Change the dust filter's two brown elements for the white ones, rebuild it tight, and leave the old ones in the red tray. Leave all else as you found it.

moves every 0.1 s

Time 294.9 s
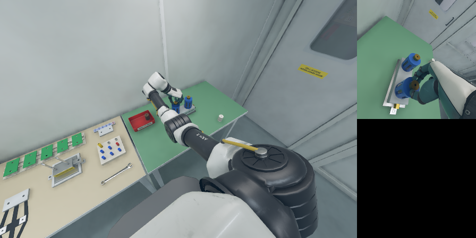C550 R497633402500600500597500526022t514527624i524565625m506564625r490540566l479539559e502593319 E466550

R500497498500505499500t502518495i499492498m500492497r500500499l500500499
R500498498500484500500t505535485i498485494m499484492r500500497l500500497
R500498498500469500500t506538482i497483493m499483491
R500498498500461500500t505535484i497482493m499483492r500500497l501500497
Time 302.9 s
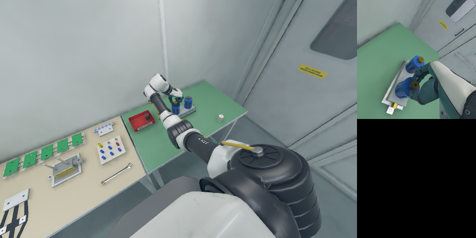C550 R497633402499600501591500541025t515526624i524566625m506567626r490540566l478540559e505599315 E466550

R500497498499530499500t500504500i500497500m500495500
Ri499500500
R500498497500492500500t501509498i499495499m500496499
R500498497500474500500t503527490i498486495m500488494r500500497l501500498
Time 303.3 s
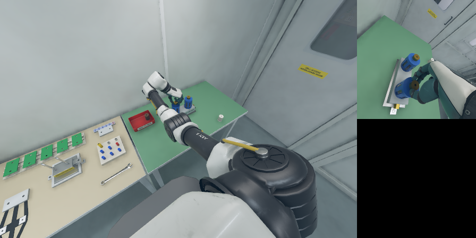C550 R497633401500600500594500533021t516529624i524565626m506564625r490540566l478540559e502592319 E466550

R500498498500464500500t503531488i498482494m500486493
R500498498500456500500t502531487i497482493m500486493r500500497l501500497
R500498498500447500500t502530488i497482494m499485494r500500497
R500498498501442500500t501524491i497485495m499488495r500500497l501500498
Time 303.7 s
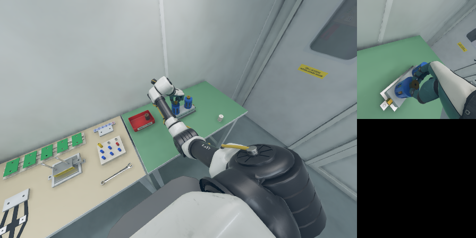C550 R497633402500600499553500585017t516531624i525564625m505563625r490540562l479540556e511607310 E466550

R500498498501440500500r500500497l500500498
R500498498500439500500t501523492i497487496r500500497l500500498
R500498498500440500500t500520493i497488496m501490496l500500498
R500498498500441501500t500516495i498489497m501492497r500501497l500501498
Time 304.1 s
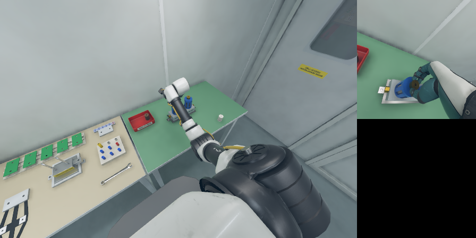C550 R497633402501600500470500595018t516531624i524564625m506563625r490540559l479540553e529613308 E466550

R500498498500443501500t499514495i498490497m501493497l500501498
R500498498499444501500t499513496m500493497l500501498
R500498498499446500500t500513496r500501499
R501498498499449501500t501516495i498488496m500491496l500501499
